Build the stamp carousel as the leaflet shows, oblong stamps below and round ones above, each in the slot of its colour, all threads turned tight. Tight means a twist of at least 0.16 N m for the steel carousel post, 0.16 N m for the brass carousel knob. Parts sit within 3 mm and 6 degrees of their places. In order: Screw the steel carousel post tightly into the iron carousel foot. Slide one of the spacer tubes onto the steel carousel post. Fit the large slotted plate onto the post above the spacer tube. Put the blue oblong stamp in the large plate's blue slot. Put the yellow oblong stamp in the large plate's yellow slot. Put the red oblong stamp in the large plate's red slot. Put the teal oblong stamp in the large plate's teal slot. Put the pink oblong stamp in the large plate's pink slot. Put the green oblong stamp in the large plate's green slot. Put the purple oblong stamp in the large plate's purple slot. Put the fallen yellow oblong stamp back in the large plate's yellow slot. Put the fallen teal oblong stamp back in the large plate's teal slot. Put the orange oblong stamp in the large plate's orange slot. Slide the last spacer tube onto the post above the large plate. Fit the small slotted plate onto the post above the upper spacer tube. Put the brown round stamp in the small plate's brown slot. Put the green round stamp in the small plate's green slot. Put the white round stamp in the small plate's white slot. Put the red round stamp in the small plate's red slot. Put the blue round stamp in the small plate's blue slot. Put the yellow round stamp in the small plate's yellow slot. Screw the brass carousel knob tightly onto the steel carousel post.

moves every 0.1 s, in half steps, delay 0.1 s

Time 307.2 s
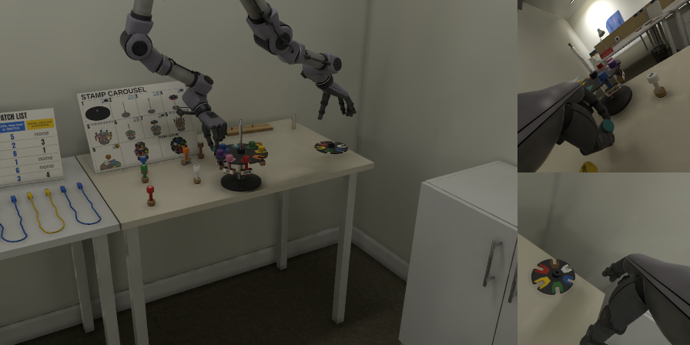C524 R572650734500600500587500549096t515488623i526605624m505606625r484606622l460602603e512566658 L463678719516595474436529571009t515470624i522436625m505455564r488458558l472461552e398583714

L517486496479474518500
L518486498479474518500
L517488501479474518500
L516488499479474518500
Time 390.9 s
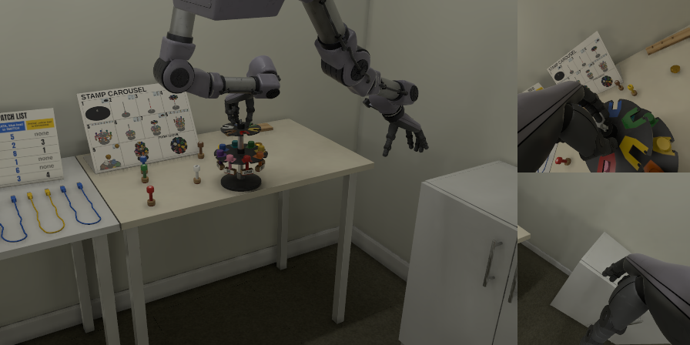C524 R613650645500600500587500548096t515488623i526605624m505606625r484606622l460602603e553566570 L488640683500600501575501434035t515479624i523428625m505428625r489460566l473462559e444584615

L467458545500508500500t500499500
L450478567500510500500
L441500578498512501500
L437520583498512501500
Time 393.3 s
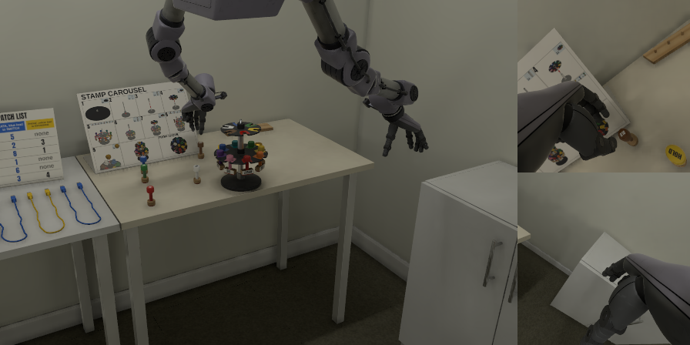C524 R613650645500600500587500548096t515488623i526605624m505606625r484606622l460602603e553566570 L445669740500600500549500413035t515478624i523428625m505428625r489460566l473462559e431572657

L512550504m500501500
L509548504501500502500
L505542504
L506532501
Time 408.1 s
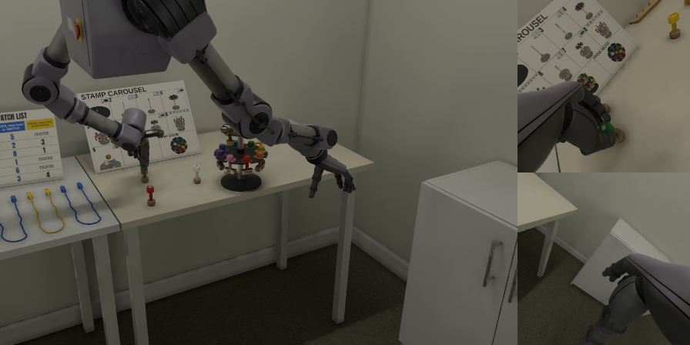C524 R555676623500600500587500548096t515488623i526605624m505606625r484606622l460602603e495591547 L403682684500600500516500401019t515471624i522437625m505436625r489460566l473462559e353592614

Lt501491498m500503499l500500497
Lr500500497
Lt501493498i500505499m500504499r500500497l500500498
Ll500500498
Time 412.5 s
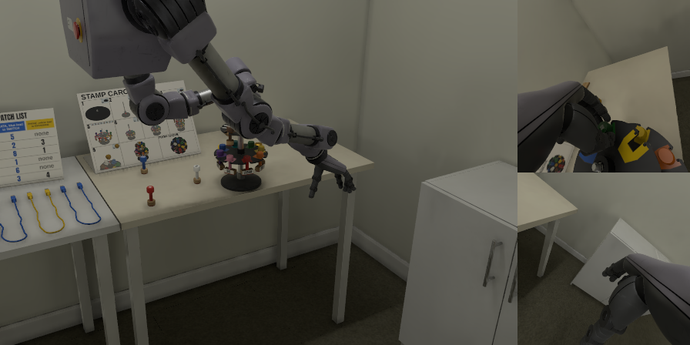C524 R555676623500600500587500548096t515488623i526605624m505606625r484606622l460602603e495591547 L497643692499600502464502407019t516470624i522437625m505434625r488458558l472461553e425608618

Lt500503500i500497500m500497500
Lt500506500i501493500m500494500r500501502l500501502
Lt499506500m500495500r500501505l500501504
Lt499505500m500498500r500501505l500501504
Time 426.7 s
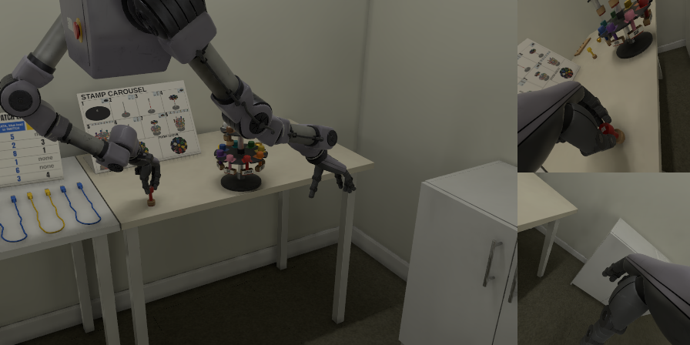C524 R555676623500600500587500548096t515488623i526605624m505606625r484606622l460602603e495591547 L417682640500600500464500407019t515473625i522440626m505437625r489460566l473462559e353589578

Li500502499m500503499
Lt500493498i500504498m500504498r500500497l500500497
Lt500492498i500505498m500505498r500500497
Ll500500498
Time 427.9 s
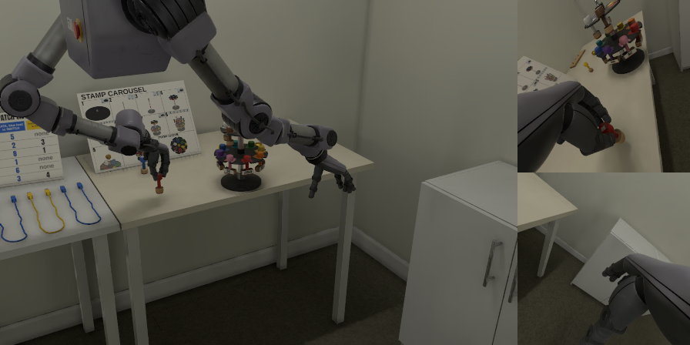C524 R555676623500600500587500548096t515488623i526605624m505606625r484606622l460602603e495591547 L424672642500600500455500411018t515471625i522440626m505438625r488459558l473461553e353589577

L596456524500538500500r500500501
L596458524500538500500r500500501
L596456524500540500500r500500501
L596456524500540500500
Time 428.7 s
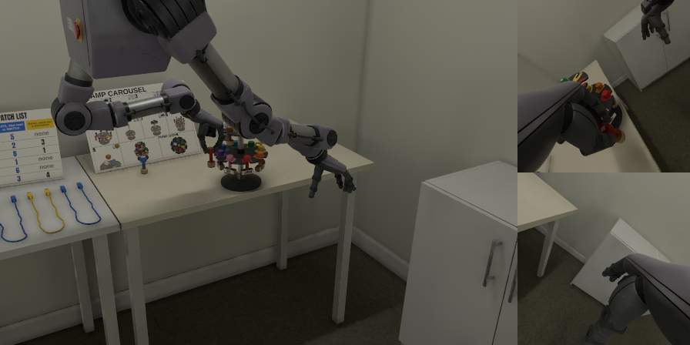C524 R555676623500600500587500548096t515488623i526605624m505606625r484606622l460602603e495591547 L467652653500600500413500451018t515471625i522440625m505438625r488459560l473461554e378607593

L596456524500538500500
L592458524500536500500
L575466521500530500500t501494499
L555474515500522500500t501493498i500503499r500500499
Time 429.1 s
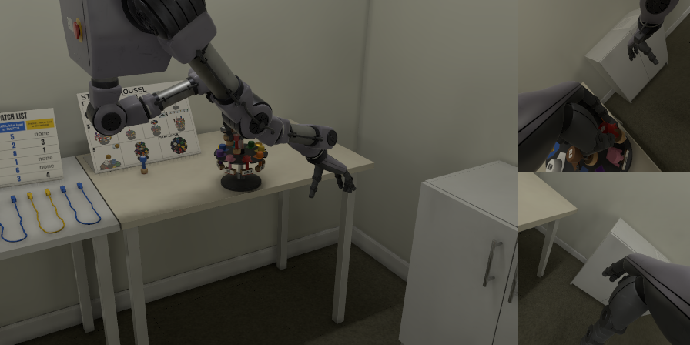C524 R555675623500600500587500548096t515488623i526605624m505606625r484606622l460602603e495591547 L487643658499600500403500477018t515471625i522440625m505438625r488459560l473461554e398611606

L530486507499512498500t501494499
Lt500495499i500502500
Lr500500501
hold
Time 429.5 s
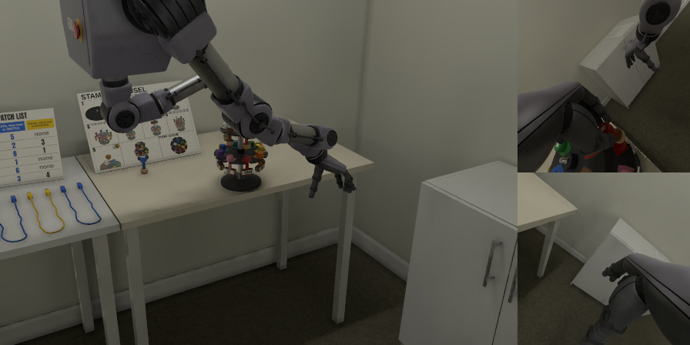C524 R555676623500600500587500548096t515488623i526605624m505606625r484606622l460602603e495591547 L493641659500600500401500485018t515471625i522440625m505438625r488459559l473461554e406611612

L499500503502500499500
L496502517504500500500
L493504530507500500500
L492504536507500500500
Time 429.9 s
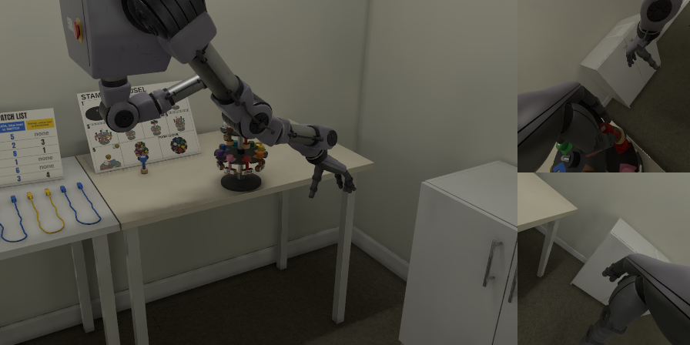C524 R555676623500600500587500548096t515488623i526605624m505606625r484606622l460602603e495591547 L492641661500600502401500485018t515471625i522440626m505438625r488459560l473461554e405611612

L492504531
L492502529
L493502526
L496508517
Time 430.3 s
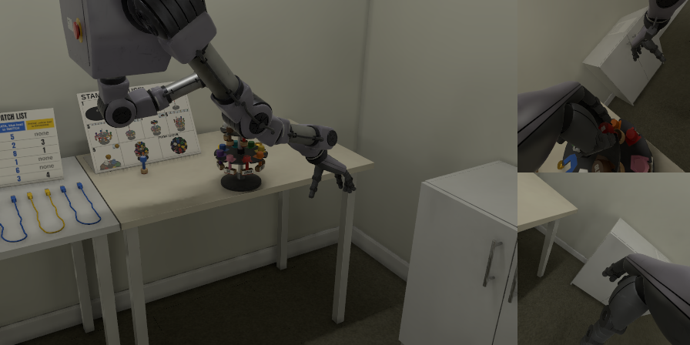C524 R555676623500600500587500548096t515488623i526605624m505606625r484606622l460602603e495591547 L491642668500600504401501485018t515471625i522440626m505438625r488459560l473461554e402610619

L499512506t500496499m500502499
L500508500t500499500i500501500m500501500
Lt500501500i500499500m500499500
hold
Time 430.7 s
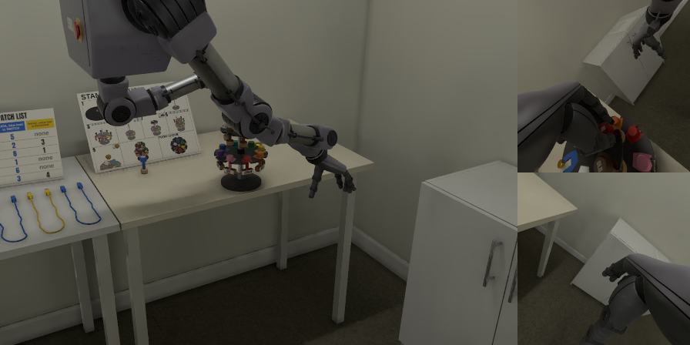C524 R555676623500600500587500548096t515488623i526605624m505606625r484606622l460602603e495591547 L490643670500600504401501485019t515472625i522439626m505437625r488459560l473461554e401609621

Lt500501500i500499500m500499500
Lt500501500i500498500m500499500
Lt500503500i500496500m500497500
Lt500506500i501492500m500494500r500501502l500500502
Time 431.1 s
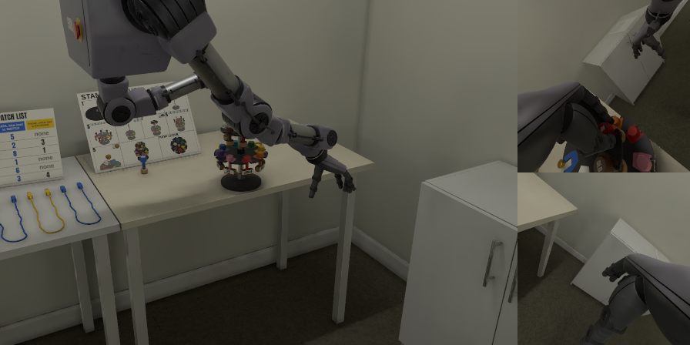C524 R555676623500600500587500548096t515488623i526605624m505606625r484606622l460602603e495591547 L490643670500600504401501485021t515473625i522438626m505436625r488459560l473461554e401609621

Li501491500m500493500r500501504l500501503
Lt500503500r500501504l500501504
Lr500500503
Lr500500502l500500502
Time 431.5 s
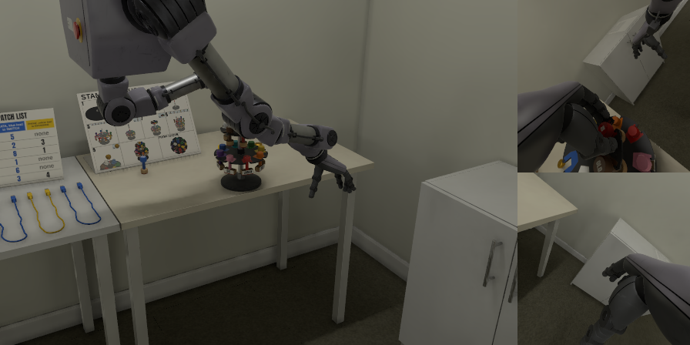C524 R555676623500600500587500548096t515488623i526605624m505606625r484606622l460602603e495591547 L490643670500600504401501485034t515478625i523429626m505429625r489460564l473462557e401609621

Lt500499500
Ll500500501
Lr500500501
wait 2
L500476500
L494456502500498500500
L471454511500490500500
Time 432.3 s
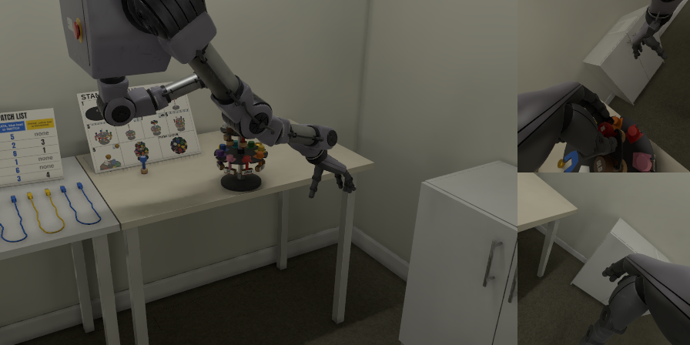C524 R555676623500600500587500548096t515488623i526605624m505606625r484606622l460602603e495591547 L490642670500600504401501485034t515478625i523428626m505428625r489460566l473462559e401609621

L443472518498480501500
L415490523497472499500
L401504528499466498500
L395514529500464500500
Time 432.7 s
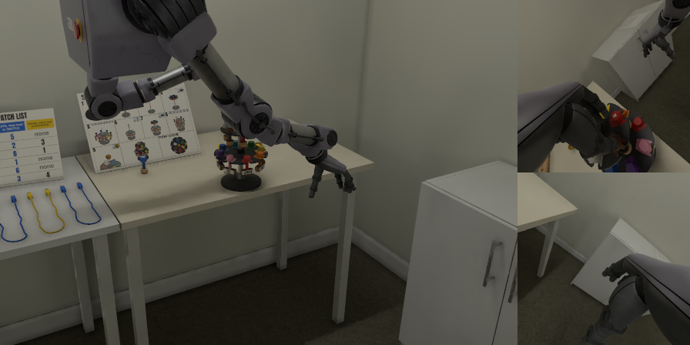C524 R555676623500600500587500549096t515488623i526605624m505606625r484606622l460602603e495591547 L479635673500600503404501472034t515478625i523428626m505428625r489460566l473462559e387605628

L401520530500464500500
L402528532497464499500
L405532533497464499500
L404540535500464500500
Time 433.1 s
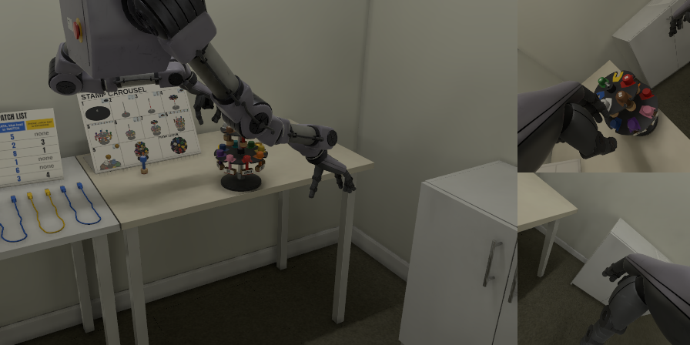C524 R555676623500600500587500549096t515488623i526605624m505606625r484606622l460602603e495591547 L458639680499600503415501448034t515478625i523428626m505428625r489460566l473462559e361589637

L407544536500464500500
L407546536499464498500
L409546537499464498500
L410546534499464498500
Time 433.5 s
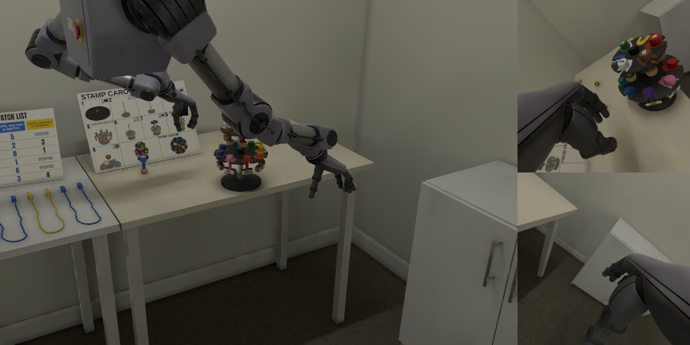C524 R555676623500600500587500549096t515488623i526605624m505606625r484606622l460602603e495591547 L438648687499600502431501427034t515478625i523428626m505428625r489460566l473462559e348572643

L408546535500462500500
L409544537500464500500
L407546536500464500500
L410544534499464498500
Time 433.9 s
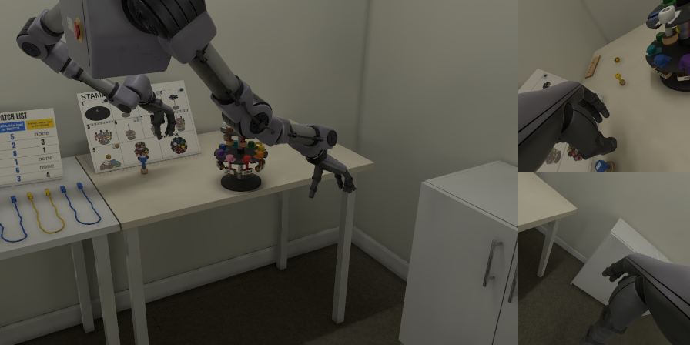C524 R555676623500600500587500549096t515488623i526605624m505606625r484606622l460602603e495591547 L418658695499600501453500412034t515478625i523428626m505428625r489460566l473462559e344566643

L414544533499466498500
L426538529500470500500
L446526520500478500500
L471514511500488500500
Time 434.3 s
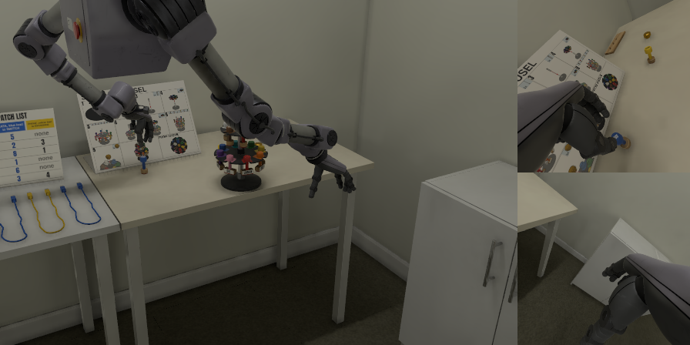C524 R555676623500600500587500549096t515488623i526605624m505606625r484606622l460602603e495591547 L400667702500600500476500403034t515478625i523428626m505428625r489460566l473462559e343567640

hold
hold
hold
hold
L506520501501500502500
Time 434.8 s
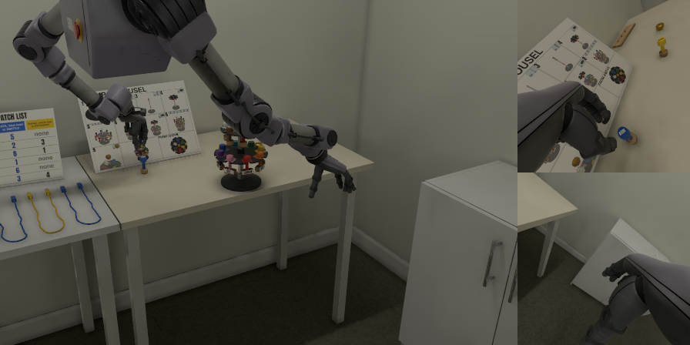C524 R555676623500600500587500548096t515488623i526605624m505606625r484606622l460602603e495591547 L396668703500600500481500402034t515478625i523428626m505428625r489460566l473462559e343568639

L512540500
L515550498
L512548500
L507540500
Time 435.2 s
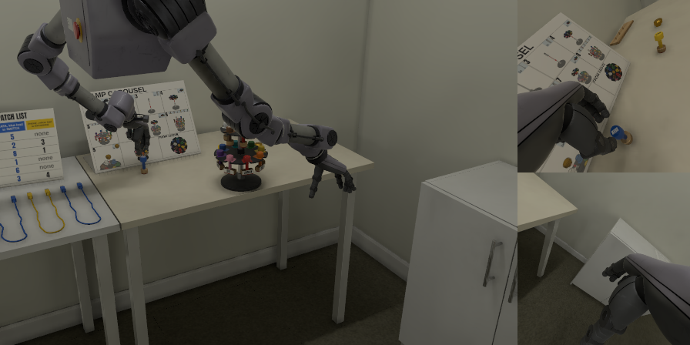C524 R555676622500600500587500548096t515488623i526605624m505606625r484606622l460602603e495591547 L398675703500600500481500402034t515478625i523428626m505428625r489460566l473462559e347578633

L503532498
L502516499
hold
L498500501
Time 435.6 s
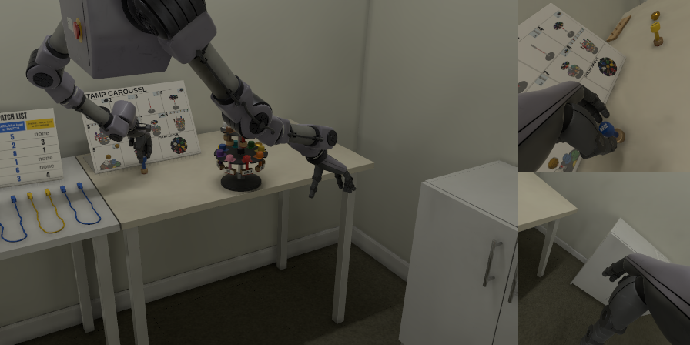C524 R555676623500600500587500548096t515488623i526605624m505606625r484606622l460602603e495591547 L399682703500600500481500402034t515478625i523428626m505428625r489460566l473462559e352585630

Lt500497500i500503500m500502500
Lt500494500i499507500m500505500
Lt500494500m500505500
Lt500494500i499507500m500505500
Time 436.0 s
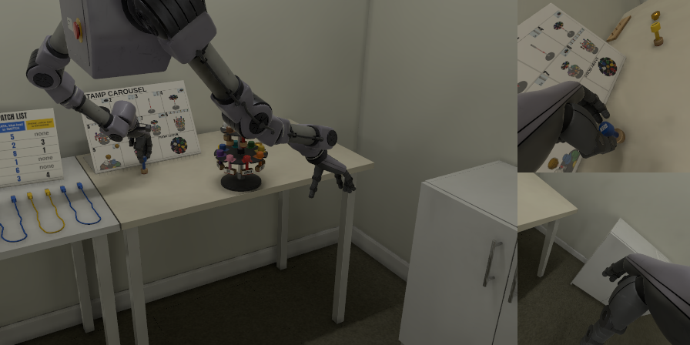C524 R555676623500600500587500548096t515488623i526605624m505606625r484606622l460602603e495591547 L399682703500600500481500402032t515476625i523429626m505429625r489460566l473462559e352585630

Lt500495500i499507500m500506500
Lt500495500i499507500m500505500
Lt500499499i500502499
Lt501493498i500503499m500501499r500500499
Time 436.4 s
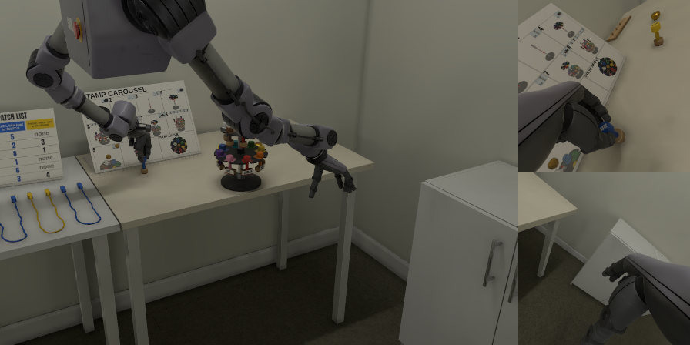C524 R555676623500600500587500548096t515488623i526605624m505606625r484606622l460602603e495591547 L399682703500600500481500402019t515471625i522438626m505436626r489460566l473462559e352585630

Lt501488497i500504498m500503498r500500497l500500498
Lt501485496i499506498m500504498
Li499507498m500505498r500500497l500500497
Li499508498m500507498r500500497
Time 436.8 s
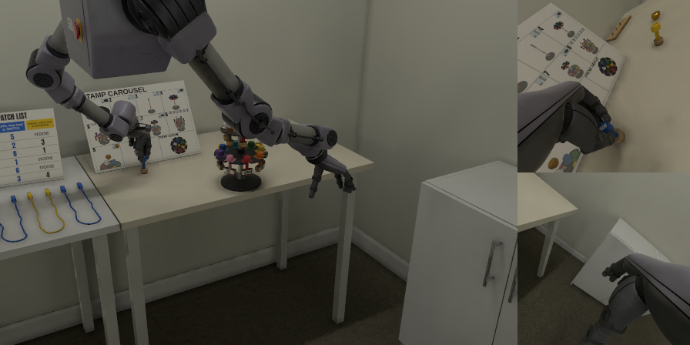C524 R555676623500600500587500548096t515488623i526605624m505606625r484606622l460602603e495591547 L399682703500600500481500402017t515469625i522438626m505436626r489460564l473462559e352585630

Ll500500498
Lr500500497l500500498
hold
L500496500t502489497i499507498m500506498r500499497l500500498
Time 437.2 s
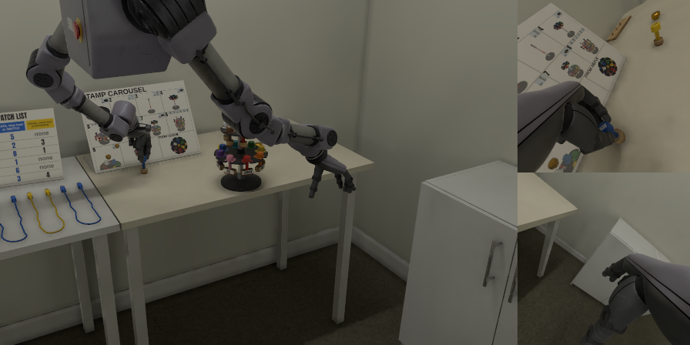C524 R555676623500600500587500548096t515488623i526605624m505606625r484606622l460602603e495591547 L399682703500600500481500402016t514469625i522439626m505436626r489460560l473462555e352585630

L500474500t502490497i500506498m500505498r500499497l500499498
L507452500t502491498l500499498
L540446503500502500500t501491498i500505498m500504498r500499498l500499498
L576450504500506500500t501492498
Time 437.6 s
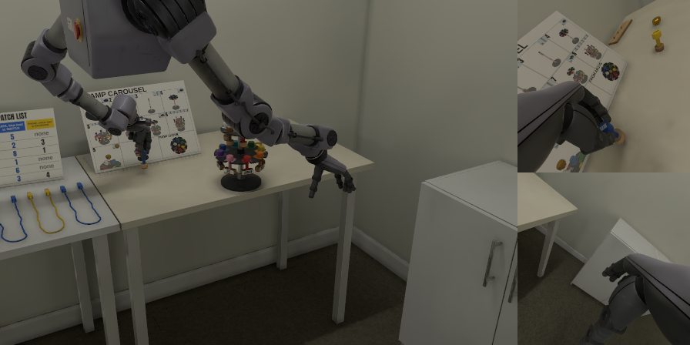C524 R555676623500600500587500548096t515488623i526605624m505606625r484606622l460602603e495591547 L400677703500600501481500402017t515469625i522439626m505436626r488459557l473462553e349580632

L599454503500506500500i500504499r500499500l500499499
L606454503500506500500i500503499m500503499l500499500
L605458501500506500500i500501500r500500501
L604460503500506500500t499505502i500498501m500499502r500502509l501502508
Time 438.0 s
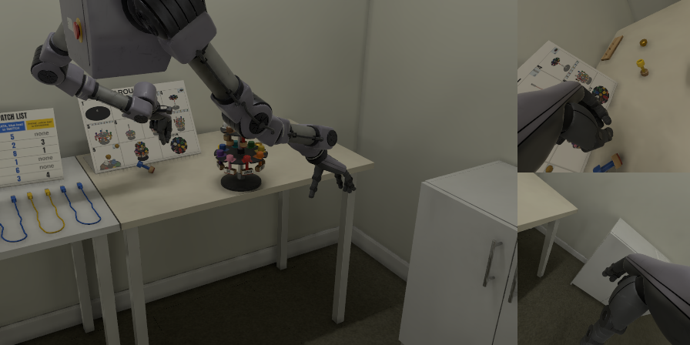C524 R555676623500600500587500548096t515488623i526605624m505606625r484606622l460602603e495591547 L421665704500600501476501403005t516462623i521443624m505440624r488458557l472460552e353583635

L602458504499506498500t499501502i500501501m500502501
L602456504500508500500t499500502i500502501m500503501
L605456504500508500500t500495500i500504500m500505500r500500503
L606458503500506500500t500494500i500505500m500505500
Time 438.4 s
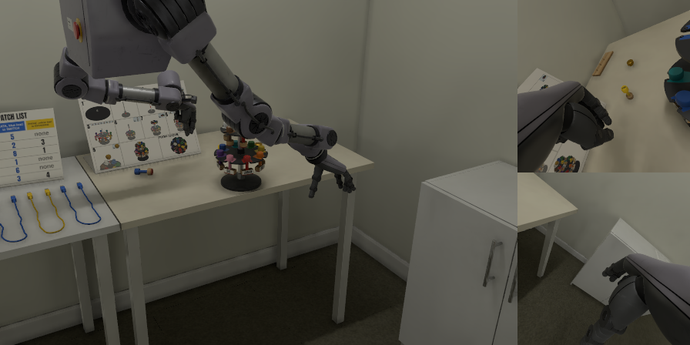C524 R555676623500600500587500548096t515488623i526605624m505606625r484606622l460602603e495591547 L443656704500600501471500404006t515463625i521444625m505442625r489460565l473463559e367594634

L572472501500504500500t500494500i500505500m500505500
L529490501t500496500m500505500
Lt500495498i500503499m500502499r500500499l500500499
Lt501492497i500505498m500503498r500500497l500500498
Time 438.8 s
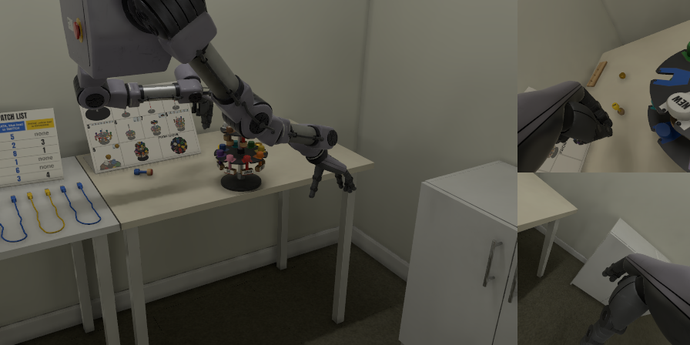C524 R555676623500600500587500548096t515488623i526605624m505606625r484606622l460602603e495591547 L456652705500600500469500405000t515459625i521447626m505448626r489460566l473463560e381601633

Lt501494498i500504499m500502499l500500497
L500500500
Lt500501500i500496501m500504497r500500499
Lt500519503i502483503m500511484
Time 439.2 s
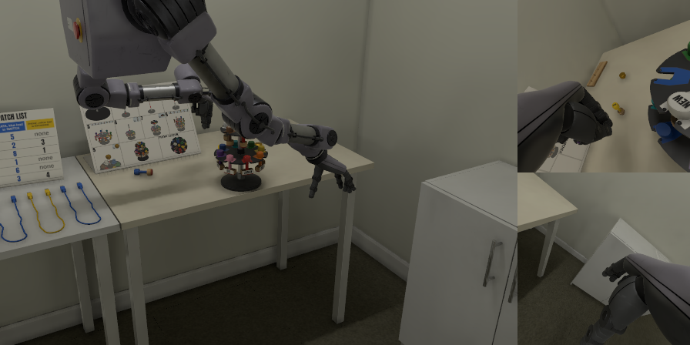C524 R555676623500600500587500548096t515488623i526605624m505606625r484606622l460602603e495591547 L456652705500600500469500405000t515458625i521448626m505449625r489460563l473463557e381601633

Lt499531503i504459502m500513465r500500501l500500501
Lt497548499i504455499m500506457r500500503l500500502
Lt501537497m500497467l500500503
Lt502526495i502482496m500495484
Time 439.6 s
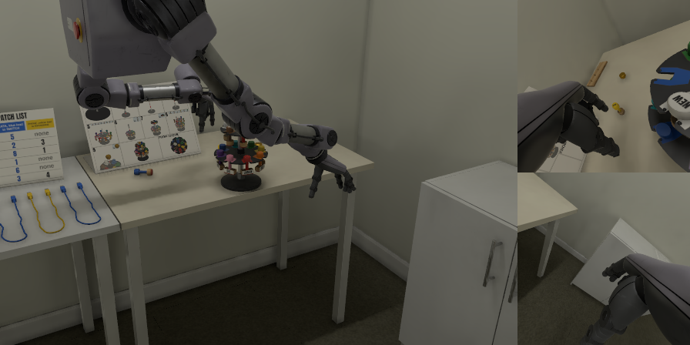C524 R555676623500600500587500548096t515488623i526605624m505606625r484606622l460602603e495591547 L456652705500600500469500405034t514486628i524413629m505462591r489460564l473463558e381601633

Lt502511497
Lm500499498
hold
hold
L480514491500494496500t500493502i500502501
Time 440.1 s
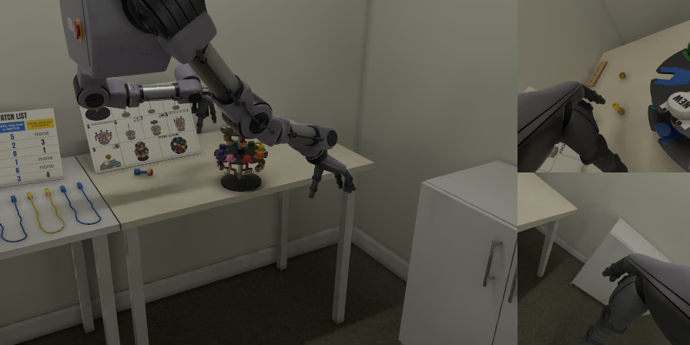C524 R555676623500600500587500548096t515488623i526605624m505606625r484606622l460602603e495591547 L456652705500600500469500405071t515512623i526395625m505456574r489460566l473463560e381601633

L459530481499486491500t500490501i500505501
L437546469499480487500t500487501i499508501
L428554465498478485500t500488500i499509500
L422558464498476482500t500489500i500506499
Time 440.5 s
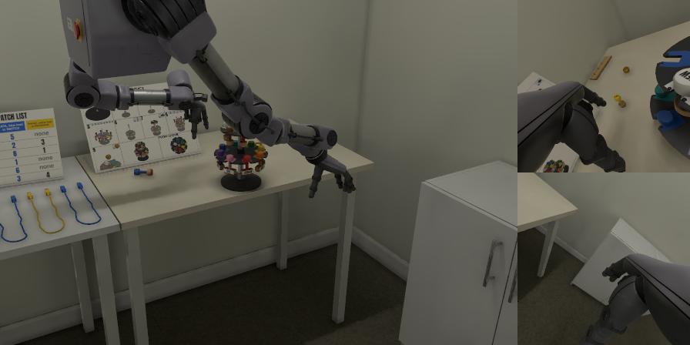C524 R555676623500600500587500549096t515488623i526605624m505606625r484606622l460602603e495591547 L448657701506600500478501402058t515502624i525402627m505456574r489460566l473463560e373599630

L420558464498474482500t500489500
L421558462498474482500t500489500i500504499
L425556465496476483500t500488500i500507500
L437548469498480485500t500489500i499510500
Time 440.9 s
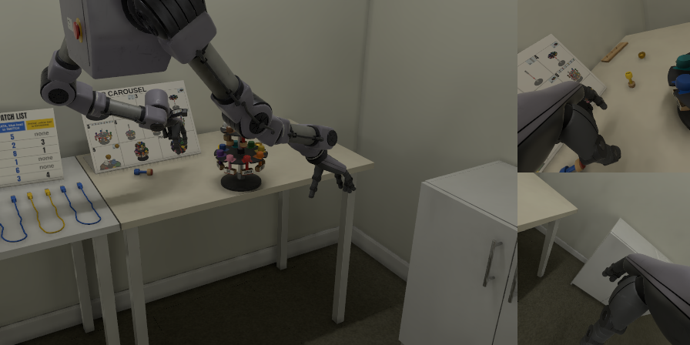C524 R555676623500600500587500549096t515488623i526605624m505606625r484606622l460602603e495591547 L432669693518598501496502400041t515489624i524409626m505456574r489460566l473463560e360595622

L453534478498486489500t500491500i499511500
L475518487500492496500i499511500
Lt500501500i499511500
Lt499500500i500505500
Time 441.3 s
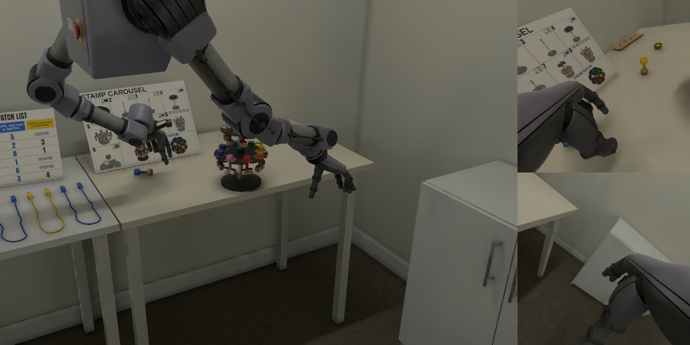C524 R555676623500600500587500548096t515488623i526605624m505606625r484606622l460602603e495591547 L422677688526597502507500400024t515478624i523422626m505456574r489460566l473463560e355593617

L501500502t500499500i500505500
Lt500496499i500504499m500500499r500500499l500500499 B499501500
Lt500499500i500503500m500501500r500501500l500499500 B494506500
Lm500501500l500499500 B484516500
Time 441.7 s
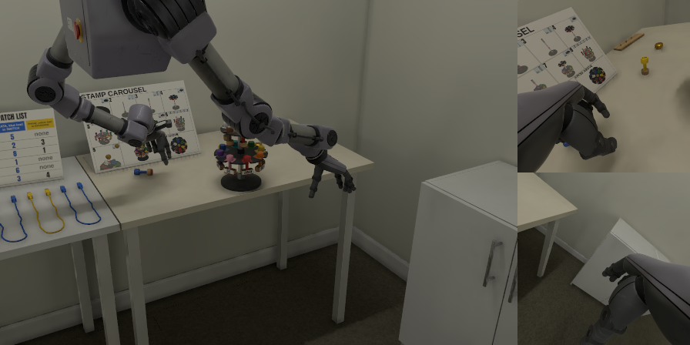C524 R555675623500600500587500548096t515488623i526605624m505606625r484606622l460602603e494591548 L422677688526597502508500400019t515477624i523429626m505456574r489460566l473463560e355593617

Lt500501500m500500501r500500501l500500501 B473528500
B465536500
B460540500
B461539500
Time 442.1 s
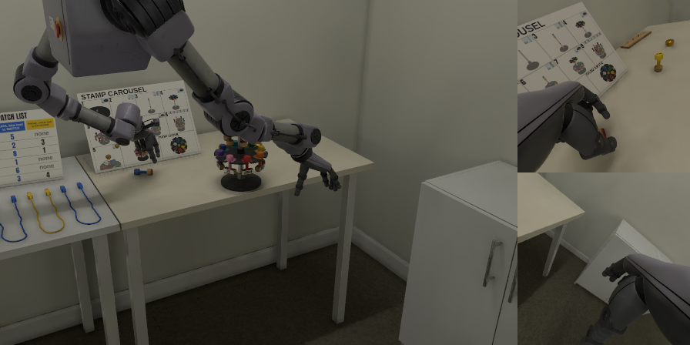C524 R542675627500600500587500549096t515488623i526605624m505606625r484606622l460602603e481591552 L408677693525597502508500400018t515477624i522431626m505457575r489460566l473462560e342593621

Ll500500499 B465535500
B474527500
B485515500
hold
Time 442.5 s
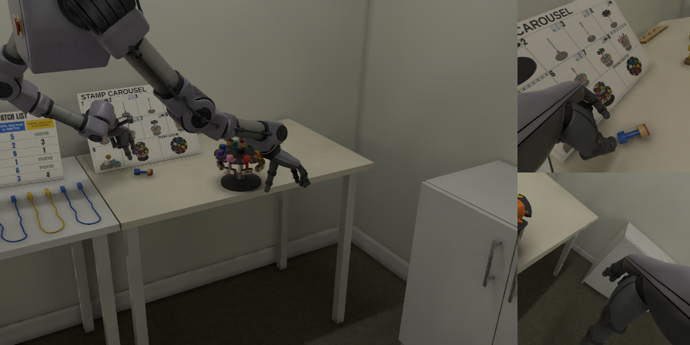C524 R520676633500600500587500549096t515488623i526605624m505606625r484606622l460602603e460591557 L387677699525597502508500400018t515477624i522431626m505456575r489460566l473462559e321593627

hold
hold
hold
hold
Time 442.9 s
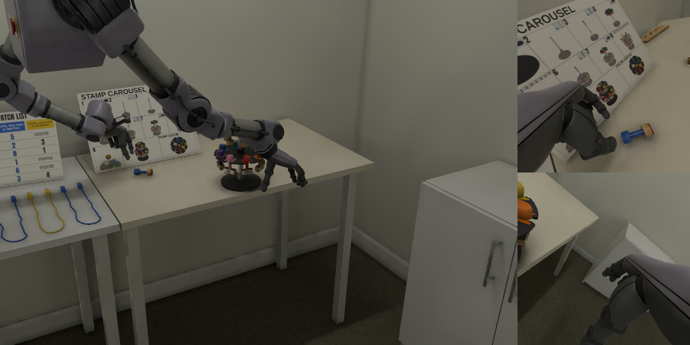C524 R520675633500600500587500548096t515488623i526605624m505606625r484606622l460602603e459591558 L387677699526597502508500400018t515477624i522431626m505456575r489460566l473462559e320593627

hold
hold
L507520500
L513542499
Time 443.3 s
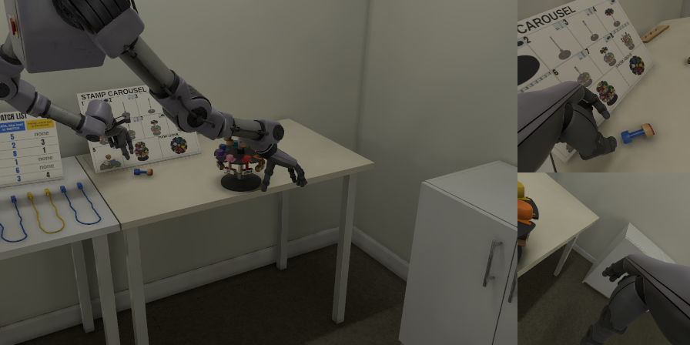C524 R520676633500600500587500548096t515488623i526605624m505606625r484606622l460602603e459591558 L386677699525597502508500400018t515477624i522431626m505456575r489460566l473462559e320593627

L521554496
L519554497
L513544499
L509532499
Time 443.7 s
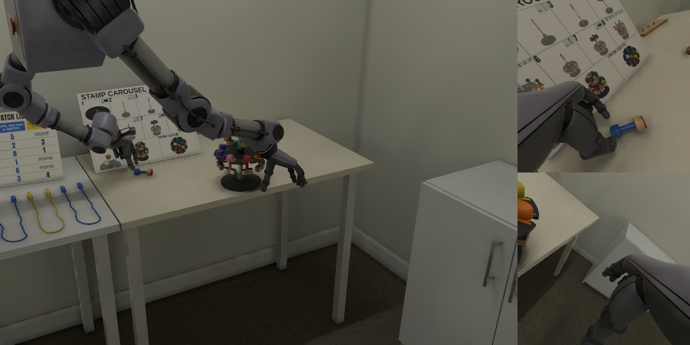C524 R520676633500600500587500548096t515488623i526605624m505606625r484606622l460602603e459591558 L390689698525597502508500400018t515477624i522431626m505456575r489460566l473462559e329599624

L506524501
L506522501
L503514501
hold
